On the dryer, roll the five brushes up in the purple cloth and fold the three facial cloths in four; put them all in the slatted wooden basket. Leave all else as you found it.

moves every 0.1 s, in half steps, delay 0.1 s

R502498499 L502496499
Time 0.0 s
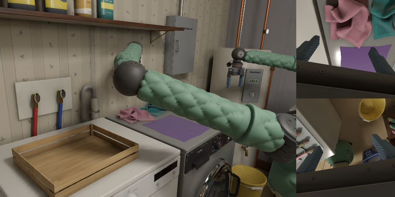C514 R647570615500600500586500551110e771533596 L482566556500600500586500551110e486528430

B500502505
B499508519
B497515537
B495522553
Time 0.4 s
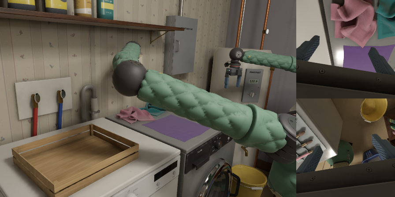C514 R636571612500600499583501555110e760533599 L474565545499600499583501555110e484528418

R493492490 B495526563
B495527566
B495525561
B496521552
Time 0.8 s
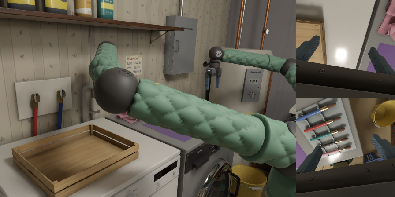C514 R596570593501600500572499569110e721533604 L448566498500600500572500569110e482528377

L509494504 B497515536
B499507517
hold
hold
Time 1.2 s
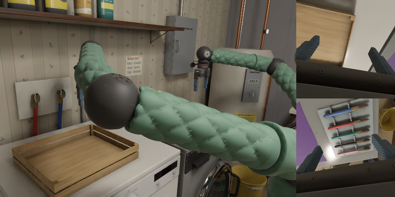C514 R583570586500600500568500574110e708533604 L442566482500600500568500573110e483528363

hold
hold
hold
hold
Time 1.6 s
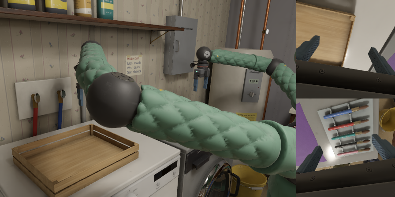C514 R583570586500600500568500574110e707533604 L442566481500600500568500574110e483528362

hold
hold
hold
hold
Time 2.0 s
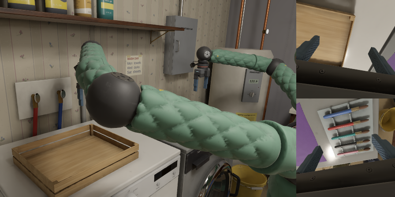C514 R583570586500600500568500574110e707533604 L442566482500600500568500574110e483528362

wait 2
R502498500e489498504 L502498500e494498513
Re491494504 Le494494513
Re491490504 Le494490513
Re491490504 Le494490511
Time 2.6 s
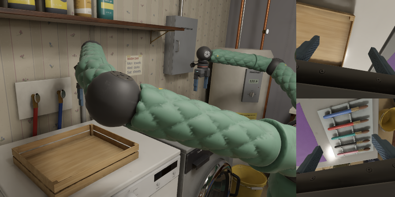C514 R583570586500600500568500574110e708531605 L442566482500600500568500574110e482526362

R502500498e491488506 Le494486511
Re491486506 Le494484511
Re491482506 Le494482511
Re491480506 Le492480512
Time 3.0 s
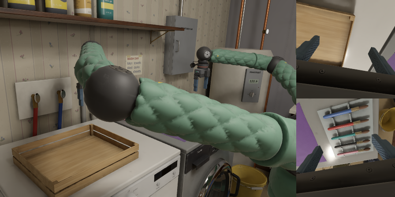C514 R583570586500600500568500574110e708527605 L442566482500600500568500574110e482523361

Re491478506 Le492478512
Re491478506 L504500499e492476512
Re491478506 Le492476512
Re489476506 Le492476512
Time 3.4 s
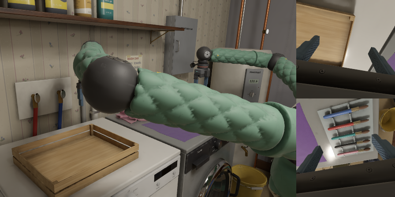C514 R583570586500600500568500574110e708522606 L442566482500600500568500574110e481517361

Re489474506 L502496498e492474512
Re489474506 Le492474514
Re489476506 Le492476514
Re489476506 Le493474516
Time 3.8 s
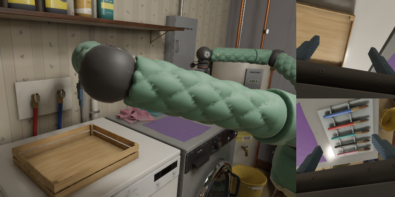C514 R583570586500600500568500574110e708517607 L442566482500600500568500574110e480512360

Re489476506 L502496500e493474516
R504498499e487476506 Le493476516
Re487474505 Le493474516
Re487476505 Le493474518
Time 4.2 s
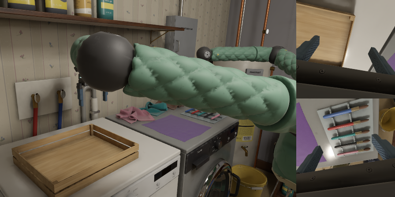C514 R583570586500600500568500574110e708511607 L442566482500600500568500574110e480506360

Re485478505 Le493478518
Re485478505 Le493478518
Re485478505 Le493478518
Re485478505 L502494500e493476518
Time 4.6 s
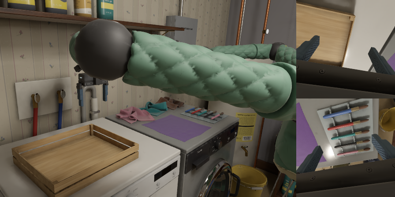C514 R583570586500600500568500574110e708506608 L442566482500600500568500574110e479500360

R502496500e485482505 Le493480518
Re484486503 Le493486518
hold
R502496498e486494503 Le495494517
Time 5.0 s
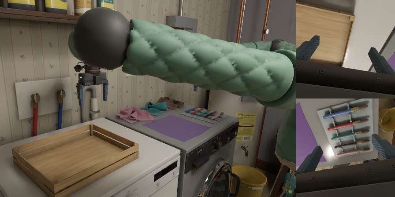C514 R583570586500600500568500573110e708502608 L442566482500600500568500573110e478497360

hold
hold
hold
hold
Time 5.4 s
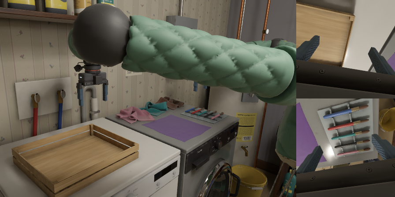C514 R583570586500600500568500574110e708501608 L442566482500600500568500574110e478496360

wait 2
E493503
E471512
E438524
E406537
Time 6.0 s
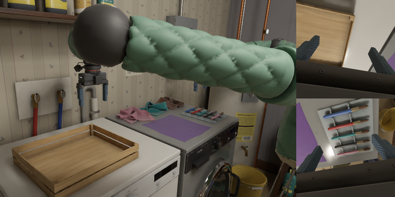C514 R583570586500600500568500574110e708501608 L442566482500600500568500574110e478496360

E387544
E388544
E410535
E444522
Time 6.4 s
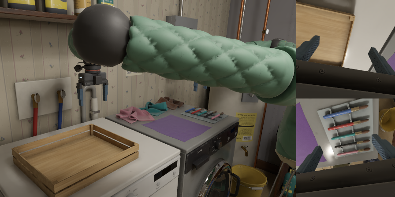C514 R583570586500600500568500574110e708501608 L442566482500600500568500574110e478496360

hold
hold
hold
hold
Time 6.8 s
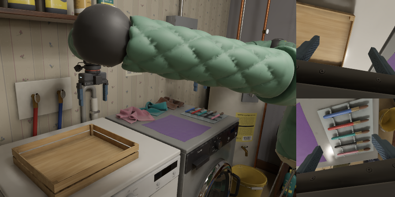C514 R583570586500600500568500574110e708501608 L442566482500600500568500574110e478496360

hold
hold
R506506497500514500494
R507516496500530500487
R508522494500536500500
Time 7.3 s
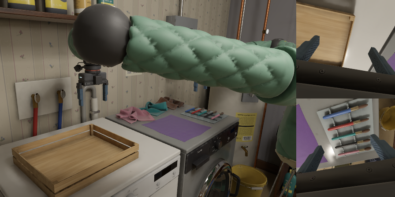C514 R584572586500600500575500567097e708502608 L442566482500600500568500574110e478496360

R508520494500536500494
R508520494500538500500e487506502
R508520494500538500494e487504502
R508520494501536501500
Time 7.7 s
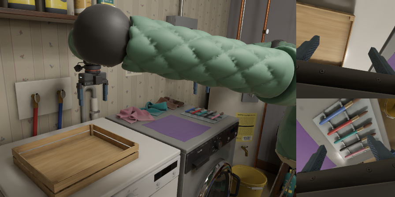C514 R585577584501600500590500544085e708503609 L442566482500600500568500574110e478496360

R508518494501536501493
R508520494500536500500
R507520493500536500494
R508522494500536500500
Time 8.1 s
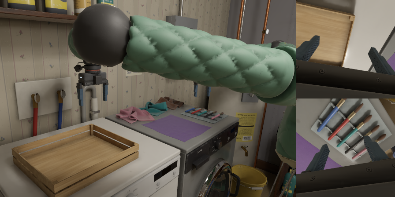C514 R586581583500600500598500520072e709505609 L442566482500600500568500574110e478496360

R508520494500536500494
R508520494500536500500e492508503
R508520494500536500493e487504502
R508520494500536500500e487506502
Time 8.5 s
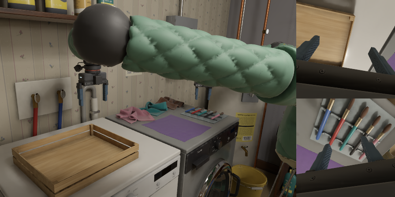C514 R587586582501600500600499494059e709506609 L442566482500600500568500574110e478496360

R507520493500536500494e489514503
R508520494501536501500e492514503
R508522494501538501494e492512503
R508522494499538501500e490510502
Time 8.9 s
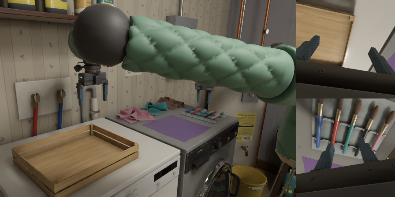C514 R589591581500600501595500468047e709508609 L442566482500600500568500574110e478496360

R507520493499536501493
R508520494500536500500
R508520494500536500494
R508520494500536500500
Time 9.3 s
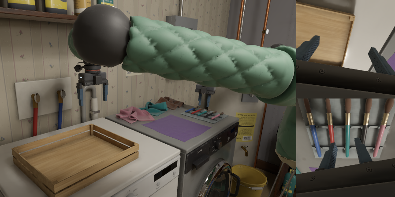C514 R590596580500600500583500445034e710510609 L442566482500600500568500574110e478496360

R508518494500534500500
R504510496500522500500
hold
hold
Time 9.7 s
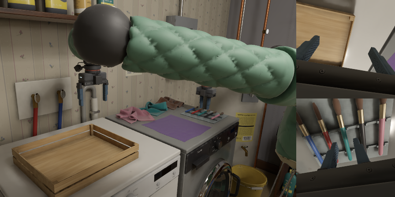C514 R590598579500600500574500432034e710512609 L442566482500600500568500574110e478496360

hold
hold
hold
R504496498
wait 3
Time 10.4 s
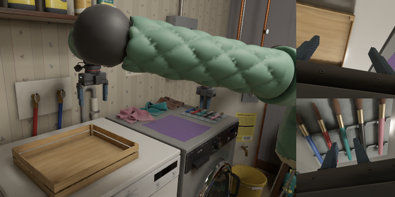C514 R591598579500600500574500432034e710512609 L442566482500600500568500574110e478496360

R501508499
R501518499501500501497
R500526500e480508503
R500524500
R501524499
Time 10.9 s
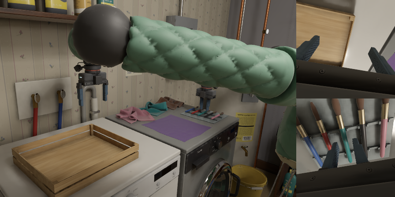C514 R590602579500600500574500432031e709513610 L442566482500600500568500574110e478495360

R501524499
R501514499
hold
hold
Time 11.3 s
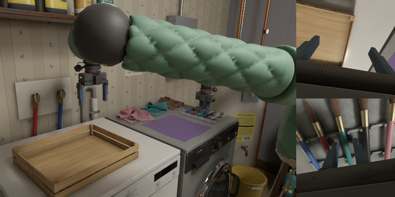C514 R590606579500600500574500432031e708515610 L442566482500600500568500574110e478496360

hold
R503496500500500500497
hold
R503498500500500500497
R501498499500500500497
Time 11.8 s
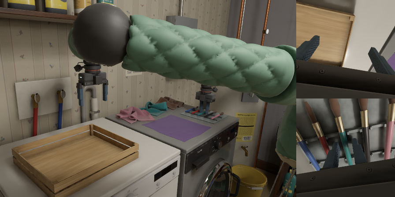C514 R590606579500600500574500432026e708514610 L442566482500600500568500574110e478496360

R501498499500500500497
R501496499500500500497
R503498500500500500497
R503498500500500500497
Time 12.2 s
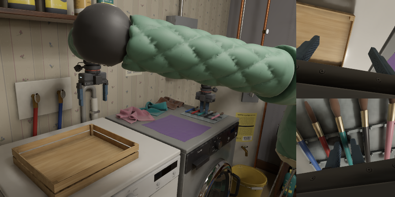C514 R590606579500600500574500432020e708514610 L442566482500600500568500574110e478496360

R503498500500500500497
R501496499500500500497
R501496499500500500497
R501498499500500500497
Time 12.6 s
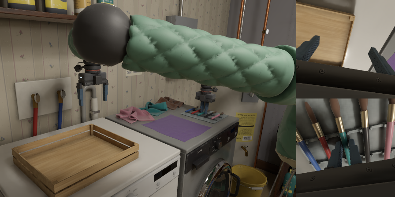C514 R590606579500600500574500432014e708514610 L442566482500600500568500574110e478496360

R503498500500500500497
R503496500500500500497
R501484499500500500497
R500472497
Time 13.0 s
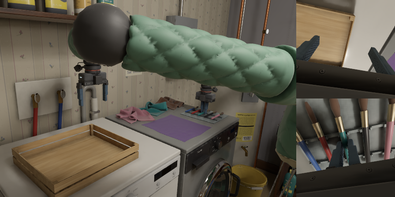C514 R590606580500600500574500432011e708514610 L442566482500600500568500574110e478496360

R500468497
R501470499
R499474499
R496478496
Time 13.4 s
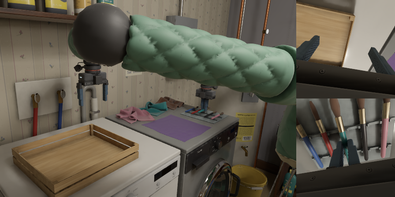C514 R590600579500600500574500432011e709512609 L442566482500600500568500574110e478496360

R484484491499502501500e470488502
R470486482e455490504
R445488470e425494506
R427490461e401496506
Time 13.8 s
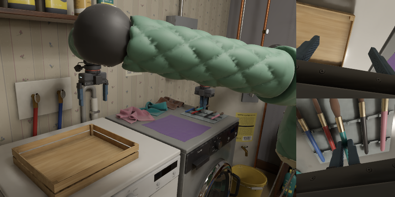C514 R585597577500600500573500432011e702510610 L442566482500600500568500574110e478496360

R408490452e377494502
R404492450e375496498 L503498497
R401492448
R408496449500502500500
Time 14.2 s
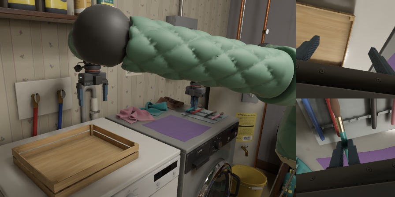C514 R567596568500600500573500432011e679508610 L442566482500600500568500574110e478495360

R409498450
R411500452
R407508450e380508472
R405512449
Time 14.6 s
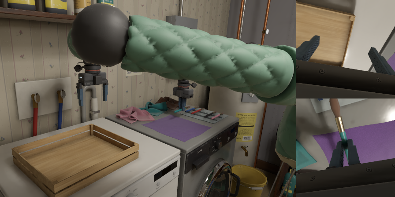C514 R547596557501600500572499431011e657509606 L442566482500600500568500574110e478496360

R408514449
R419516454
R438516464
R460514476
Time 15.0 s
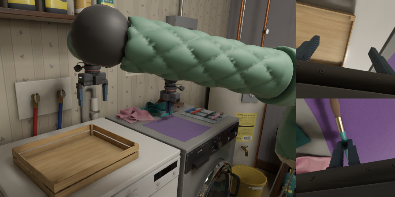C514 R529600547501600500572499431011e638512600 L442566482500600500568500574110e478496360

R480514486
R491516495
R497516497
R499516499
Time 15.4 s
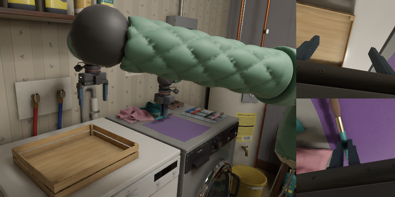C514 R524604545500600500572499431011e634514598 L442566482500600500568500574110e478496360

R499516499
R500518500
hold
R503502500
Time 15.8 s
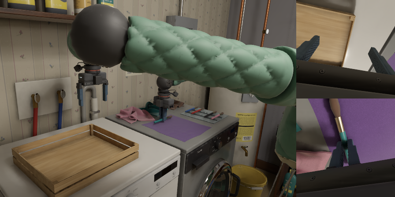C514 R523608545500600500573500431011e633517598 L442566482500600500568500574110e478496360

hold
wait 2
R503498500
R503500500
hold
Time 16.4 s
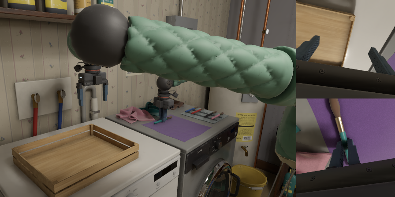C514 R523608545500600500573500431011e633517598 L442566482500600500568500574110e478496360

R503500500
R503500500
R503500500
R503500500
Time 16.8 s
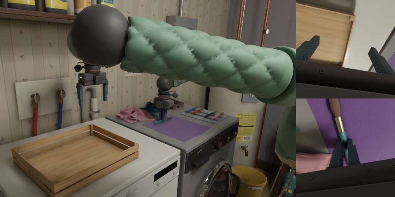C514 R523609545500600500572500431011e633517598 L442566482500600500568500574110e478496360

R503500500
R503496500
R503496500
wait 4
R503496500501500501506
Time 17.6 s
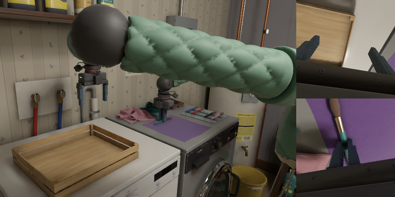C514 R523609545500600500572500431011e633517598 L442566482500600500568500574110e478496360

hold
hold
R503498500
hold
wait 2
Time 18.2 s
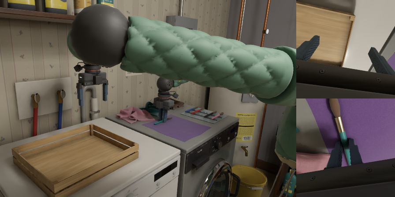C514 R523609545500600500573500431017e633517598 L442566482500600500568500574110e478496360

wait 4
R503486500
R504476501
R504470501
R504472501
R504474501
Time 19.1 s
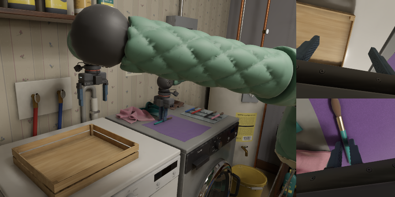C514 R524605545500600500573500431017e634515598 L442566482500600500568500574110e478496360

R506478503500500500503
R514478511
R528478523500500500507
R547478544
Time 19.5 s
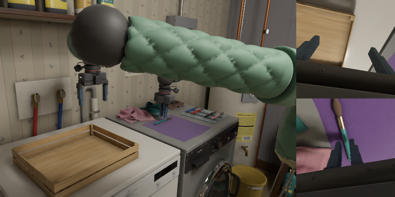C514 R525601546500600500572500431024e638513600 L442566482500600500568500574110e478496360

R561478558500500500504
R573482569e574492526
R580484575
R579486574
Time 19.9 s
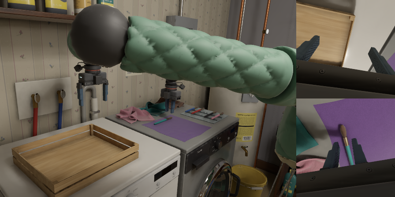C514 R538597559499600500573501431028e655510605 L442566482500600500568500574110e478496360

R576490571
R574496570
R573500569500500500503e571508512
R577502570500498500500e574502509
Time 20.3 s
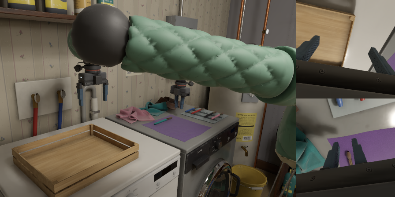C514 R553596573500600500573501431028e673511609 L442566482500600500568500574110e478496360

R578502571
R574506570
R565506562
R552508549
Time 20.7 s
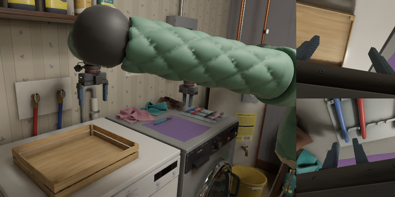C514 R567597587499600500573501432031e691512611 L442566482500600500568500574110e478496360

R536510531
R522512518
R510514507
R504516504
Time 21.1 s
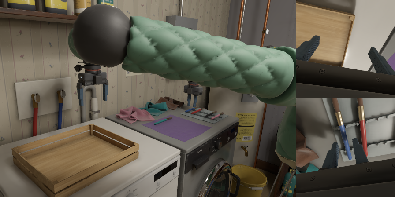C514 R574600594499600500573500432031e696513611 L442566482500600500568500574110e478496360

R504520501
R504524501e477508501
R503524500e477506501
Re480506501
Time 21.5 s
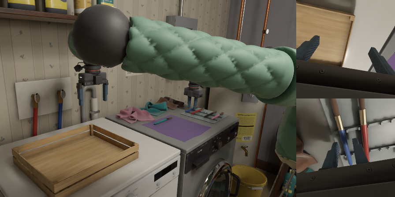C514 R574605594500600500573500432031e695514611 L442566482500600500568500574110e478496360

R503504500
hold
hold
R501498499500498500497
R499498499
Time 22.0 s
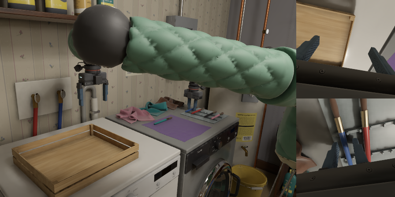C514 R574606594500600500573500432031e695515611 L442566482500600500568500574110e478496360

hold
R501496499500500500497
hold
R501496499500500500497
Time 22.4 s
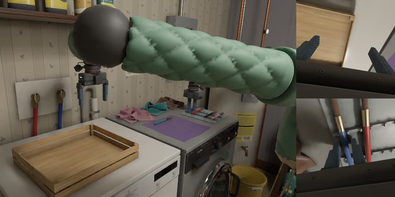C514 R574606594500600500574500432025e695515611 L442566482500600500568500574110e478496360

hold
R503498500500500500497
R503498500
R503498500500500500497
